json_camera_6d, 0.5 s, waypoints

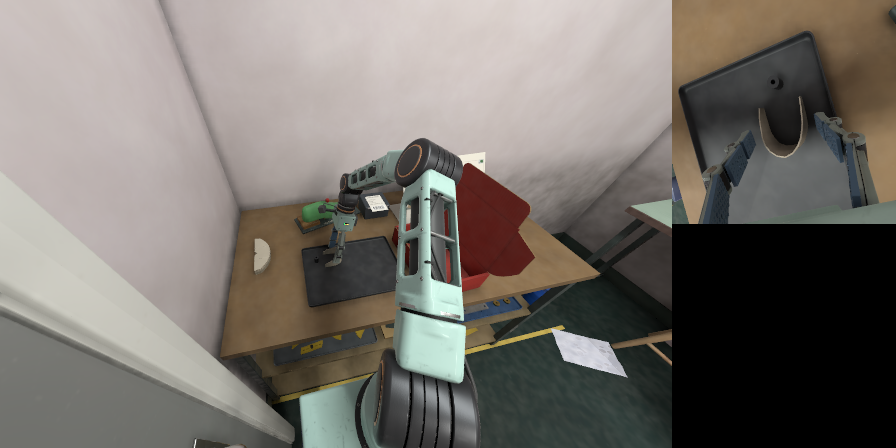R -6 107 880, -21 86 47, -18 -51 84, 88. Base. Head -13 43. Camera 1526, 0 -73 -68
{"arm": {"position": [-0.006, 0.107, 0.880], "rotation": [-0.960, -0.096, -0.265, -0.182, -0.505, 0.843], "gripper": 0.088}, "base": [0.000, 0.000, 0.000], "head": [-0.220, 0.750]}

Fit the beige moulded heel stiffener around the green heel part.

{"arm": {"position": [-0.006, 0.109, 0.882], "rotation": [-0.960, -0.095, -0.264, -0.182, -0.506, 0.843], "gripper": 0.061}, "base": [0.000, 0.000, 0.000], "head": [-0.220, 0.750]}
